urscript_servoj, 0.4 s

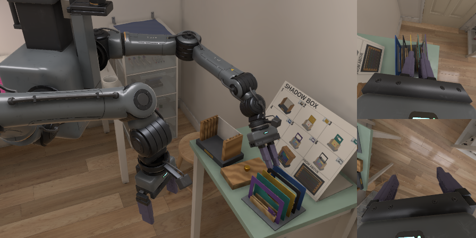R joints -11 130 21 124 -66 33 -13, 393 -356 345, 7 3 -100, -39 -92 -5, 94. L joints 89 19 -101 66 -35 8 -100, 708 -2 188, 40 -56 -72, -86 -51 -8, 16. Torso joints 499. Base. Camera 516 -902 999, -12 80 -59, 99 15 1
servoj([-0.1941, 2.2669, 0.3683, 2.1652, -1.1518, 0.5705, -0.2197]) # right
rq_move(0) # right
servoj([1.5497, 0.3390, -1.7677, 1.1481, -0.6142, 0.1350, -1.7383]) # left
rq_move(212) # left
set_torso([0.499])
set_base([0.000, 0.000, 0.0000])

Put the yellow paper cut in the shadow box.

servoj([1.4146, 0.3035, -1.7113, 1.0643, -0.4477, 0.0367, -1.6649]) # left
set_base([0.000, 0.000, 0.0001])
